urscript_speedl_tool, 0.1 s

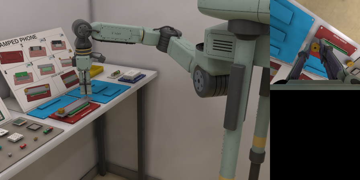R -207 440 1126, 0 100 0, 2 0 -100, 24. Base. Camera 1332, -1 37 93, 100 2 0

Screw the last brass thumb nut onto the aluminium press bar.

speedl(in_tool([0.000, 0.000, 0.020, 0.00, 0.00, 0.00]), a=5)
rq_move(211)
set_base([0.000, 0.000, 0.00])
